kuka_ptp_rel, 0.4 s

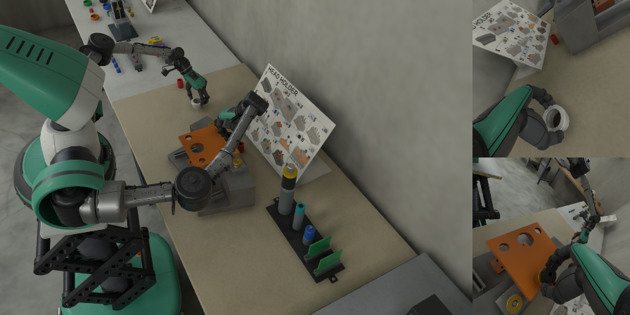R joints 94 13 -76 62 115 -87 -70, 514 49 227, 1 0 -100, -50 87 0, 31, tips 15 23 124, 24 69 126, 6 70 126, -10 40 66, -21 39 59. L joints 92 77 -111 67 141 -54 -83, 485 501 36, 0 0 -100, -65 76 0, 50, tips 16 -15 124, 24 -79 125, 6 -80 125, -10 -43 56, -22 -42 51. Torso joints 242. Base. Camera 276 -881 1168, 18 65 -74, 96 -28 -1

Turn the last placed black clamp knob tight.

R: PTP_REL {A1 -0.37, A2 8.23, A3 -1.34, A4 13.36, A5 -3.09, A6 12.97, A7 20.51}
R: GRIP(12.9)
R: SET_thumb({thumb_x 1.1, thumb_y 14.2, thumb_z -3.7})
R: SET_index({index_x -0.8, index_y -6.7, index_z -1.7})
R: SET_middle({middle_x -1.0, middle_y -7.6, middle_z -3.0})
R: SET_ring({ring_x 0.1, ring_y -0.8, ring_z -2.9})
R: SET_little({little_x -0.3, little_y 1.0, little_z -2.0})
L: PTP_REL {A1 0.16, A2 0.09, A3 -0.01, A4 0.19, A5 -0.19, A6 0.00, A7 0.19}
L: GRIP(34.8)
